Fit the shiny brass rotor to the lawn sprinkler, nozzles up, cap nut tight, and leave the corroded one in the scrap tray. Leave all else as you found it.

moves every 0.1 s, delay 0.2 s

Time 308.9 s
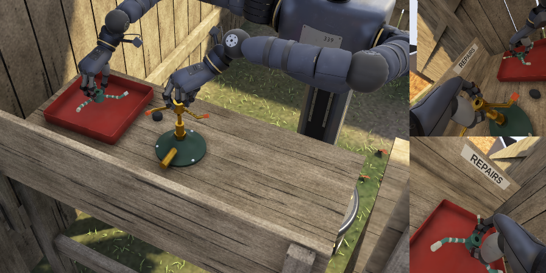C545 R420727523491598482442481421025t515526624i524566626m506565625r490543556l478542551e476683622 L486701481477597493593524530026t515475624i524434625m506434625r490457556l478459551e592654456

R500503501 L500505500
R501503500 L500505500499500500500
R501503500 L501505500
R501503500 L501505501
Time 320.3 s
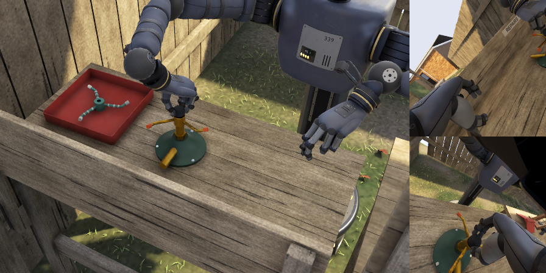C545 R486706482500600500590500543022t512527624i525563625m506564625r489543556l478542551e475662544 L567694433474594477578534552044t515482624i524424625m506424626r490460566l478461560e679663446

R499502500499552500500e485496549
R499502500499554500500
R499502500500554499500
R499502500500553499500e496493547
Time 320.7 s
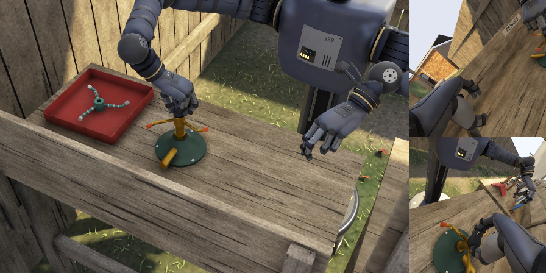C545 R486706481499600500596501472022t513527624i525564625m507565625r489543556l478542551e469660562 L567694433474594478578534552044t515482624i524424625m506424626r490460566l478461560e679663447

R499502501499551500500t507537484
R499502501499549500500e504485535
R500502500500545499500
R500502500500542499500
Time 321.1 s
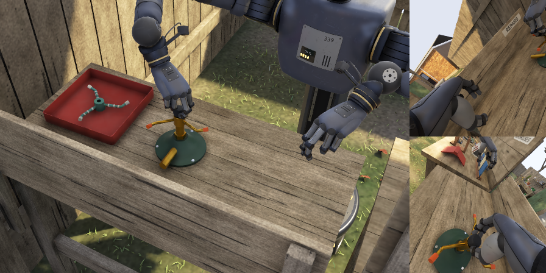C545 R486706481499600500550500413022t514527624i525564625m507565625r489543556l478542551e468656580 L567694433474594478578534552044t515482624i524424625m506424626r490460566l478461560e679663447

R500502501500540500500e511474508
R500502501500538500500
R501502501500538500500e508483495
R501502500500540500500e501497488
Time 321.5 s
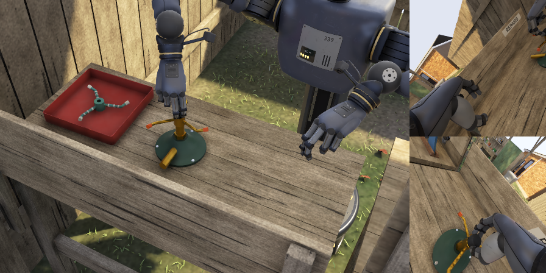C545 R485706481500600500493500400022t514527624i525564625m507565625r489543556l478542551e473646584 L567694433474594477578534552044t515482624i524424625m506424626r490460566l478461560e679663446

R500502500500544500500t508537484i496482493m498479490e498504478
R501502500500547500500
R501502500500550500500
R501502499500552500500
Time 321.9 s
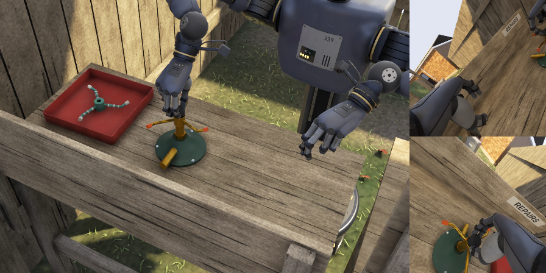C545 R485706482500600500434500425022t516527624i525564625m507564625r489543556l478542551e474644576 L567694433474594477578534552044t515482624i524424625m506424626r490460566l478461560e679663446

R501502499501553500500
R501502499501553500500e523486451
R501502499500553500500
R501502499500553500500e521497457
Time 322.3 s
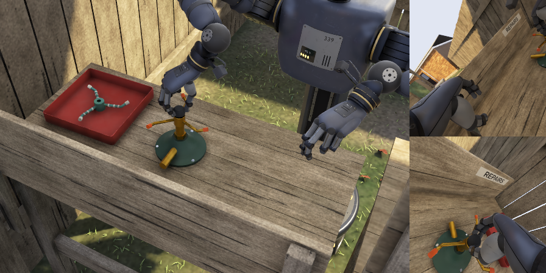C545 R485706482500600500400500492022t516527624i525564625m507564625r489543556l478542551e482637556 L567694433474594477578534552044t515482624i524424625m506424626r490460566l478461560e679663446

R500502499500553500500e521499460
R500502499500553500500
R500502498500553500500e513510470
R500502498500548500500
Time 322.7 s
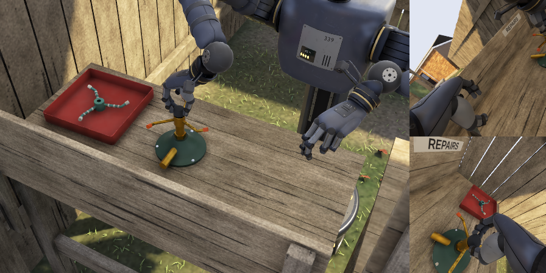C545 R486706482500600500424500565023t516527624i525564625m507564625r489543556l478542551e490637540 L567694433474594477578534552044t515482624i524424625m506424626r490460566l478461560e679663446

R500502499500529500500
R499502499500511500500
hold
hold
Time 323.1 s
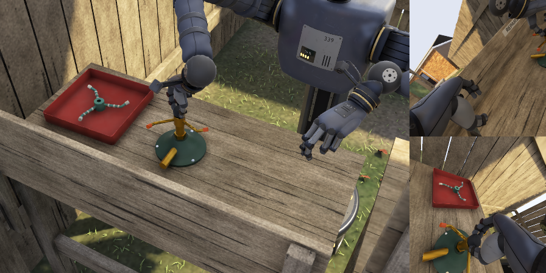C545 R486706482500600500461500592022t516527624i525564625m507564625r489543556l478542551e492640534 L567694433474594477578534552044t515482624i524424625m506424626r490460566l478461560e679663447

R499500500
hold
Rt504538483m498481490
hold
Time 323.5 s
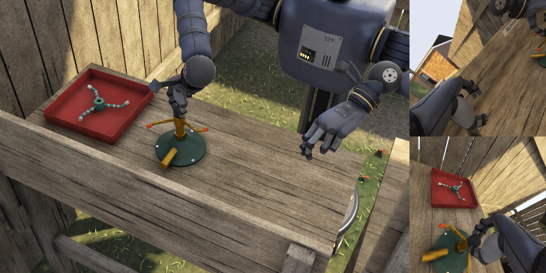C545 R486706482500600500461500592023t516527624i525564625m507564625r489543556l478542551e492640534 L567694433474594477578534552044t515482624i524424625m506424626r490460566l478461560e679663447

Rt503531489i497485495m500484493
R500501500t501512497i499494498m502494498
R500502499500499500500t500499500i501500500m502501501
Rt500498500i500502500m501502500
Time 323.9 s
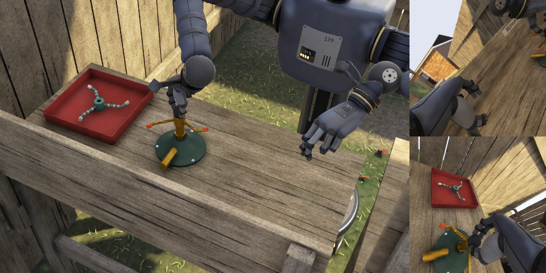C545 R486706482500600500461500592023t517526624i524565625m506564625r489543556l478542551e492640534 L567694433474594477578534552044t515482624i524424625m506424626r490460566l478461560e679663446

R499502499500498500500t500497500i500503500m500503500
R499502499500491500500t500497500i500504500m500504500
R500501499500482500500t499497500i500505500m500506500r500499502l500499501
R500499500500468500500i499503500m500506500r500498506l501498505
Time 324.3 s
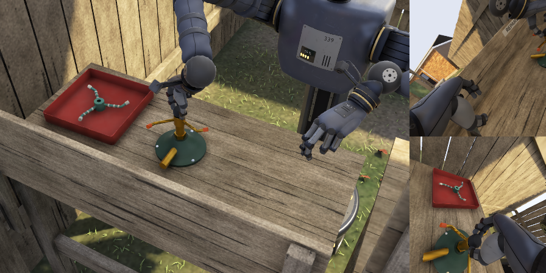C545 R485707482500600500455500589030t517523624i525568625m506568625r489543556l478542551e492640535 L567694432474594478578534552044t515482624i524424625m506424626r490460566l478461560e679663446

R500499501500455500500t499500500m500503500r500499504l500499504e493488523
R500499501500448500500m500500501r501497504l501498504
R500499501500447500500m500499500r501498504l501498503
R500500500500447500500l501499503e483498539
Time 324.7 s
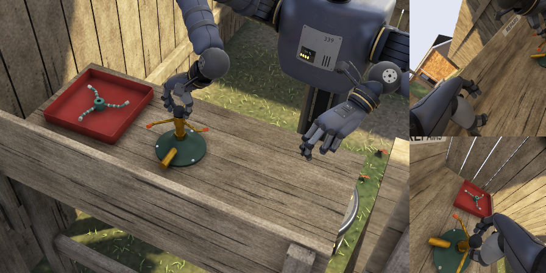C545 R485707482500600500412500547036t516521624i524571625m506573626r490541561l478540556e489636544 L567694432474594478578534552044t515482624i524424625m506424626r490460566l478461560e679663446

R500500500500448500500r500500502
R500500501500448500500r499500502
R500500501500448500500r499501501l500501501e477516547
R500500500500447500500r500501501
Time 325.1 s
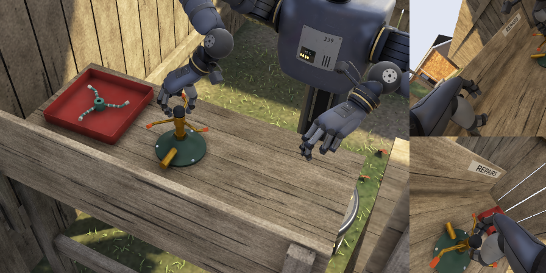C545 R486707481500600500405500470035t516522624i524571625m506572625r490539565l479539558e480638562 L567694432474594478578534552044t515482624i524424625m506424626r490460566l478461560e679664446

R500500500500448500500
R499500500500452500500e486526536
R499500500500456500500
R499500500500457500500
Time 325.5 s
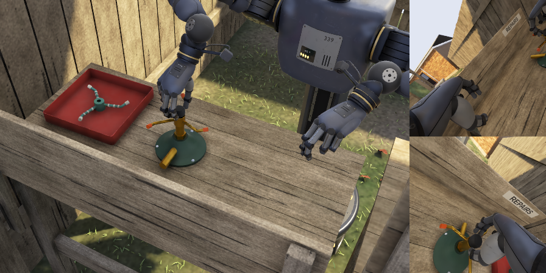C545 R486707482499600500453500412035t516522624i524571625m506572625r490540566l479539559e472648579 L567694433474594478578534552044t515482624i524424625m506424626r490460566l478461560e679663446

R499500500500458499500e489531507
R499500500500458499500e488537498
R499501500500455500500e489538490
R499501500500453500500
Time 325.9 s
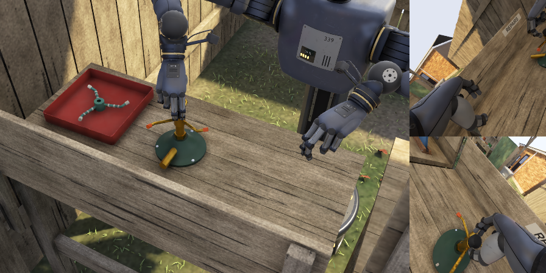C545 R486706481500600500514500401035t516522624i524571625m506572625r490540566l479539559e467661583 L567694433474594477578534552044t515482624i524424625m506424626r490460566l478461560e679663447

R500501500500450500500
R501500500500448500500
R501500500500447500500e504503457
R500500499500447501500
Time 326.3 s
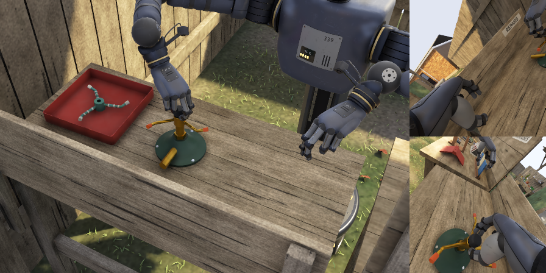C545 R485706482500600500577500437035t516522624i524571625m506572625r490540566l479539559e465670572 L567694433474594477578534552044t515482624i524424625m506424626r490460566l478461560e679663446

R500500499500447501500
R500500500500447500500e514500450
R500500500501453501500
R500500500501461501500e515495467
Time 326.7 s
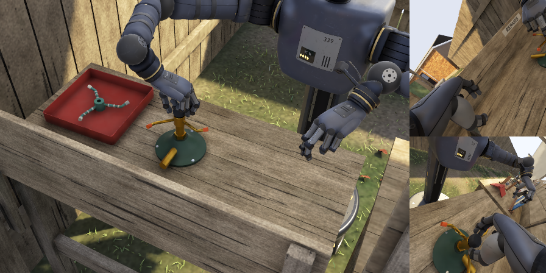C545 R485706481501600499599499511035t516522624i524571625m506572625r490540566l479539559e470670551 L567694432474594477578534552044t515482624i524424625m506424626r490460566l478461560e679663446

R501500500501466501500e517480475
R501500500500467501500e520464479
R500499500500466501500e526455481
R499499500500465501500e529458481
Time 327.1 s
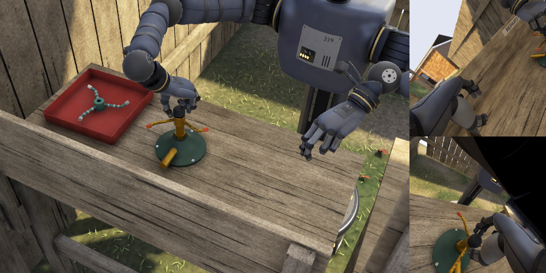C545 R486707481501600500579499561035t516522624i524571625m506572625r490540566l479539559e477662539 L567694433474594478578534552044t515482624i524424625m506424626r490460566l478461560e679663446

R499499500500472501500e523472486
R499500501500486500500
R499500501500496500500
hold
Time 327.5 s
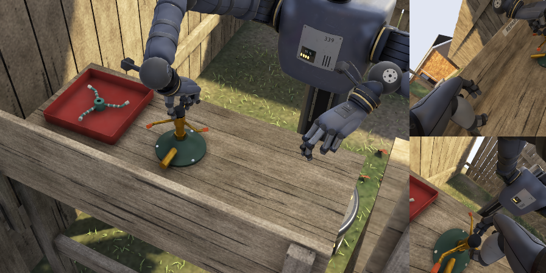C545 R486706481500600500550500586035t516522624i524571625m506572625r490540566l479539559e486650534 L568694432474594478578534552044t515482624i524424625m506424626r490460566l478461560e679663446

hold
Rt499505500i500496500m500495500
R500500500500501500500
Ri500496500m500495500
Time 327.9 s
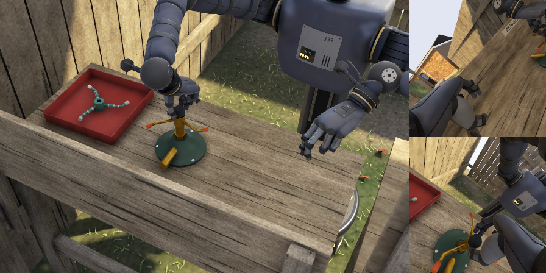C545 R485706482500600500550500587033t515523624i524570625m506571625r490540566l479539559e486650534 L567694433474594478578534552044t515482624i524424625m506424626r490460566l478461560e679663446

R500500500500502500500t500499500i500496500
R500500500500506500500i500495500m500500499
R500501500500513500500t501507499i499498500m500496499
R500501500499529500500t502522494i498491497m500489496r500500498l500500498e485510514
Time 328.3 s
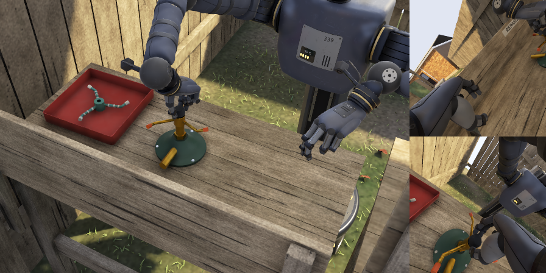C545 R485706482500600500554500584028t515524624i524566626m506568625r490540566l479539559e486650534 L567694433474594477578534552044t515482624i524424625m506424626r490460566l478461560e679663446

R500501500499545500500t503529491i498487496m499486495r500500497
R499500500500552499500t503527491i498487496l501500497e475513535
R500500500500553500500t503529489i498485495m500486494r500500497e474515542
R500500500500554500500t503527490i498486495r500500497l501501498e475516549
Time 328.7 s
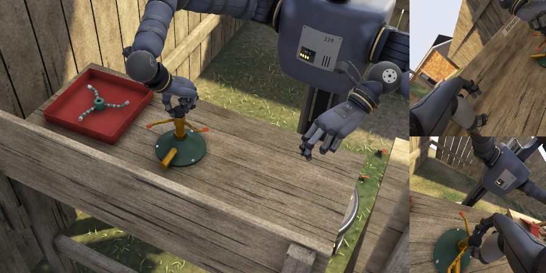C545 R485706482500600500592500540023t515528624i524566625m505566625r490540563l479539557e477654544 L567694433474594477578534552044t515482624i524424625m506424626r490460566l478461560e679663446

R500500500499554500500t503530489i497484495m500485494r500500497l500501498
R500500500499554500500t503528489i497486495r500500497l500500498
R500500500499554500500t504532487i497484494m499484493l500500498e494493549
R499500499499553499500t505535485i497482494m499482492r500501497l500501498
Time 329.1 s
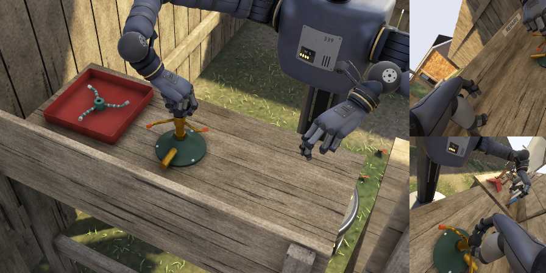C545 R485706482499600500592501462023t514528624i524565625m506566625r490540560l479540554e469658565 L567694433474594478578534552044t515482624i524424625m506424626r490460566l478461560e679663447

R499500499499551499500t505533486i497483494m499483493l500501498e504484537
R499500499500547500500l500501498
R500500499500542500500r499501499
R500499499499540500500t504536484i497480493m499481492l500501499e516468509
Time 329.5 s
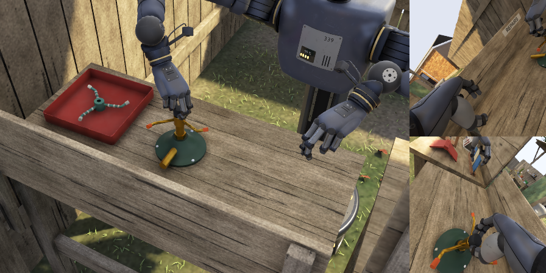C545 R485707482499600500541501409023t515528624i524566625m506566625r491541557l478541552e470651581 L567694433474594477578534552044t515482624i524424625m506424626r490460566l478461560e679663447

R499499499499538500500t503533486i498482494m500483493r499501499
R499500499500536500500t504536484i498481493m500482492r500502499e518468495
R499500499500535499500t503533486i497482494m500484493e512481491
R499500499500538499500t503530488i497485495m500485493e505492486
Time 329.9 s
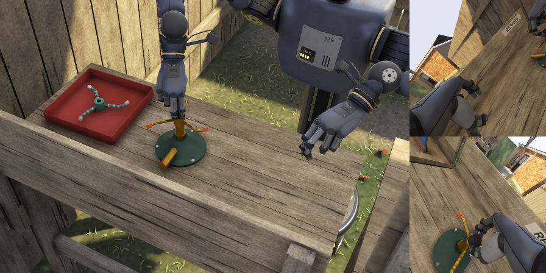C545 R486707482499600500486500401022t515528624i525565625m506565625r490542556l478542551e477638583 L567694433474594477578534552044t515482624i524424625m506424626r490460566l478461560e679663446

R499500499500541500500t503528489i497486495m500486494e500500480
R499500499500544500500t503527490m500487494e497505472
R499500499500549500500t503530488i497485495m499485493e497509462
R499500499500553500500t504534486i497484495m499483493e505502454
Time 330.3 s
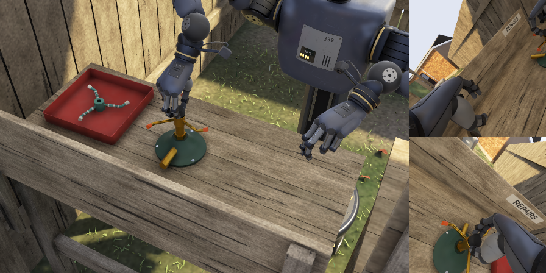C545 R486707482500600500432500427023t515527624i524565625m506565625r490543555l478542551e478637575 L567694433474594477578534552044t515482624i524424625m506424626r490460566l478461560e679663446

R499500499500555500500t504538484i497482494m500482492
R499500500500555500500t505538483
R499500500500554500500e523493455
R500500500500554500500
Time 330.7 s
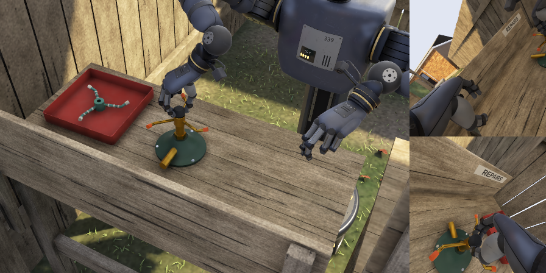C545 R485707482500600500400500498023t513527624i524564625m507565625r490543555l478542551e483636555 L567694433474594477578534552044t515482624i524424625m506424626r490460566l478461560e679663446

R500500500500554499500e520502462
R499500500500554499500e517504467
R500500500500554499500
R500500500500542500500
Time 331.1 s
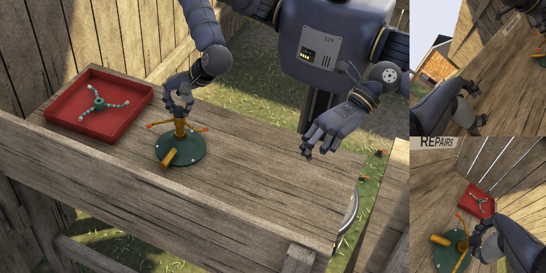C545 R485707481499600500429500571023t513527624i524564625m507566625r490543555l478542551e491636539 L567694432474594477578534552044t515482624i524424625m506424626r490460566l478461560e679663446

R500500500500520500500
hold
R500500500499501499500t508537483m498480490
hold
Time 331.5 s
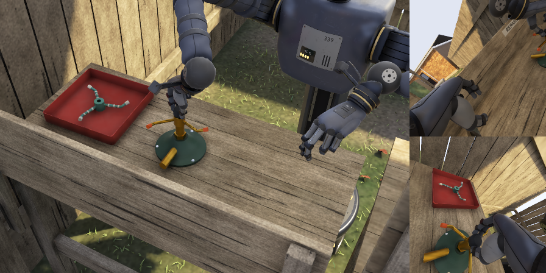C545 R485707481499600500461499592022t513528624i524564625m507566625r490543555l478542551e492639534 L567694433474594477578534552044t515482624i524424625m506424626r490460566l478461560e679663446

hold
R500500500500499500500t503520494i498491497m500490496
Rt499500500i500499500m501500500
R500500500500499500500t499499500i500501500m501502500
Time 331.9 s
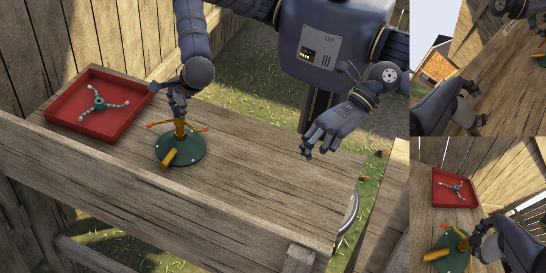C545 R485707481500600500461500592023t514528624i524565625m506565625r490543555l478542551e492640534 L567694433474594477578534552044t515482624i524424625m506424626r490460566l478461560e679663446

R500500500500497500500t499498500i500502500m501503500
R500500500500490500500t499497500i500503500m500503500
R500500500500481500500t500495500i500505500m500505500r500499502l500499501e501493508
R500500500500467500500t501496500r500496504l501497503
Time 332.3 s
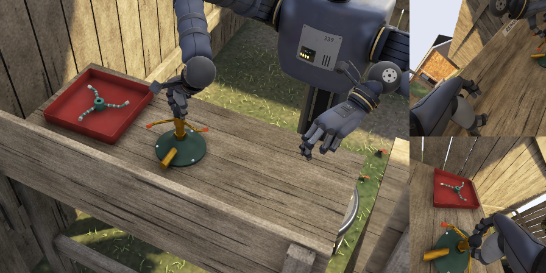C545 R485707481500600500454500589029t513524624i524568626m507569625r490543555l478542551e492639535 L567694432474594478578534552044t515482624i524424625m506424626r490460566l478461560e679663446

R500499501500454500500t502499500m500501500r500499505l500498504
R500499501500448500500r500499503l500500505e489488531
R500500501500447500500r500501504l501499505
R500500500500447500500r500500504l501499504e477504539
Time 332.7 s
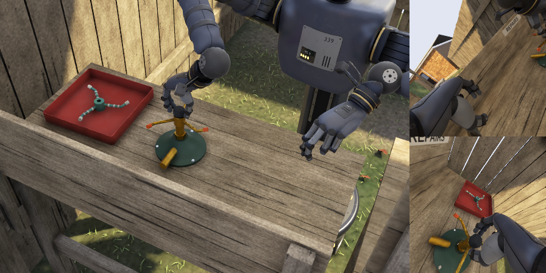C545 R485707481500600500411500545036t515521624i524572626m506572625r490541560l478540555e489635544 L567694432474594478578534552044t515482624i524424625m506424626r490460566l478461560e679663447

R500500500500448500500e471515543
R500500500500448500500r500500502l500500501
R500500501500448500500l500500501
R500499501500447500500r500499501e480523547
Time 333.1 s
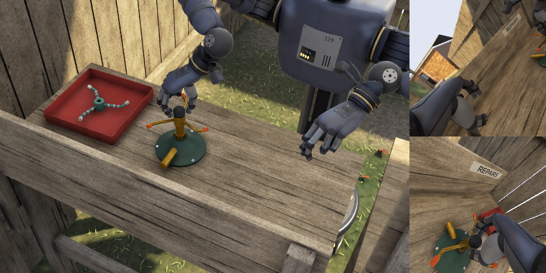C545 R486707481500600500405500468035t515522624i524572626m506572625r490541564l479539559e478639562 L567694433474594478578534552044t515482624i524424625m506424626r490460566l478461560e679663446

R499500501500448500500r500499501
R499500500500451500500
R499501500500455500500e490523525
R499500500500457499500
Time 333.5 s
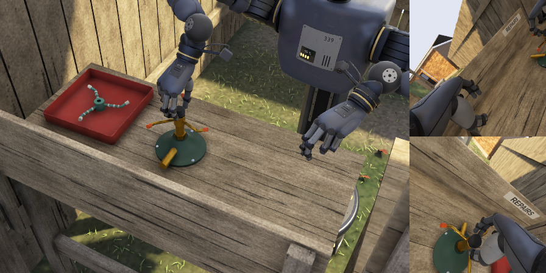C545 R486707482499600501455500411035t515522624i524572626m506572625r490540566l479539560e471650580 L567694433474594478578534552044t515482624i524424625m506424626r490460566l478461560e679663447

R499500500500458499500i499499500e491527508
R499500499500459500500e490533497
R499501500500456500500e490537488
R499501500500453500500e492533479
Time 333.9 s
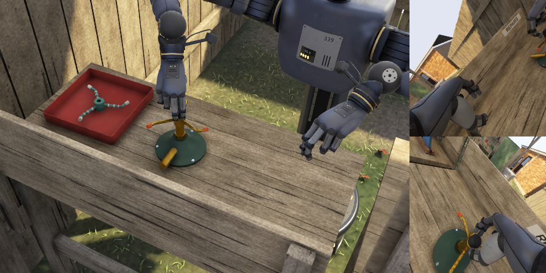C545 R486706481500600500517500401035t515522624i523571626m506572625r490540566l479539560e467661583 L567694433474594477578534552044t515482624i524424625m506424626r490460566l478461560e679663447

R500501500500450500500
R501500500500448500500
R501500500500447500500e504504455
R500500499500447500500
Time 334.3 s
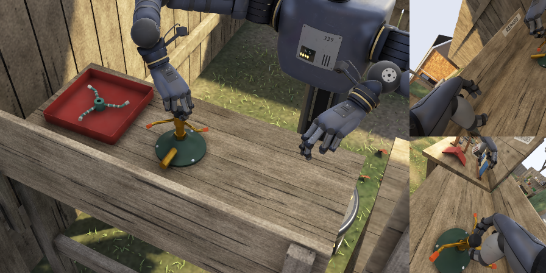C545 R485707482500600500579500438035t515522624i523571626m506572625r490540566l479539560e465672571 L567694433474594477578534552044t515482624i524424625m506424626r490460566l478461560e679663446

R500500499500447500500e513494452
R500500500500447501500
R500499500500454501500
R501500500501462501500e515493468
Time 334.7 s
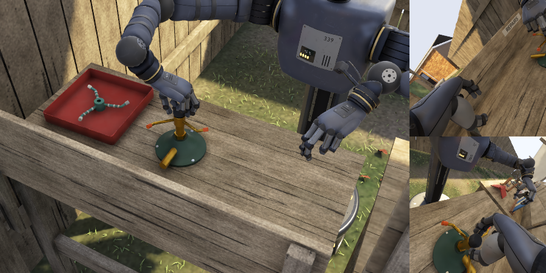C545 R485707482501600499599499513035t515522624i523571626m506572625r490540566l479539560e470671551 L567694433474594478578534552044t515482624i524424625m506424626r490460566l478461560e679664446

R500500500500466502500e516476476
R500499500500467501500e521459480
R500499500500466501500e526454480
R500499500500465501500e529459481
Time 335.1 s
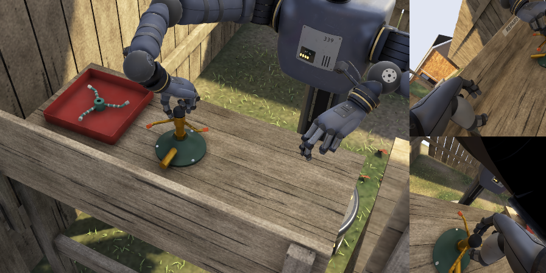C545 R485707481501600500578500562035t515522624i523571626m506572625r490540566l479539560e477662539 L567694433474594477578534552044t515482624i524424625m506424626r490460566l478461560e679663446

R500499500500473500500e522473486
R499499501500487500500
hold
hold
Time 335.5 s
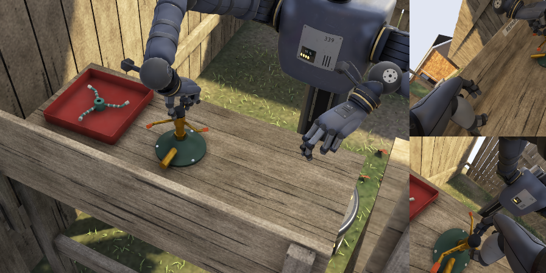C545 R486706481500600500550500587035t515522624i523571626m506572625r490540566l479539560e486650534 L567694432474594478578534552044t515482624i524424625m506424626r490460566l478461560e679663446

hold
hold
hold
R500501500
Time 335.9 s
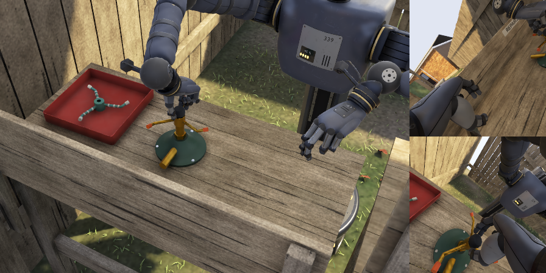C545 R485706482500600500550500587035t515522624i523571626m506572625r490540566l479539560e486650534 L567694433474594478578534552044t515482624i524424625m506424626r490460566l478461560e679663446

R500501500
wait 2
Rt500505500i500494500m500495500
R500500500500501500500
Rt500505500i500494500m500495500
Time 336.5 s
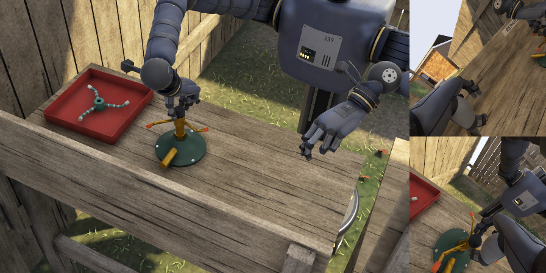C545 R485707481500600500550500587034t515522624i523571626m506571625r490540566l479539560e486650534 L567694433474594478578534552044t515482624i524424625m506424626r490460566l478461560e679663446

R500500500500502500500t500501500i500498500m500499500
R500500500500506500500t501514496i499492497m500493497r500500499l500500499
R500500499500513500500t503528490i498485495m499487494r500500497l501500497e493508505
R500500500500529500500t505537484i497480493m499482492
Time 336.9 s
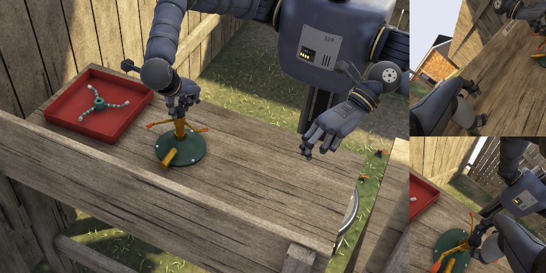C545 R486707481500600500552500585027t515525625i524567626m506568626r490540566l479539560e485650534 L567694433474594477578534552044t515482624i524424625m506424626r490460566l478461560e679663446

R500500500500544500500i497480493r500500497l501501497e479513525
R501500500500552500500i497479492m499482492r500500497
R500500500499554500500r500500497l500500498e474513544
R501500500499554500500t504536484r500500497l500500498e474517549
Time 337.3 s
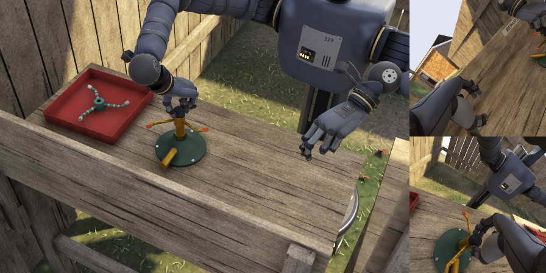C545 R485707481499600500587500550023t515528624i524566625m506566624r490540562l479540556e477655543 L567694433474594478578534552044t515482624i524424625m506424626r490460566l478461560e679663446

R500500500499554500500
R500499500500554499500m501484493r500501497l500501498
R500499499500553499500e495491548
R500500499499552500500
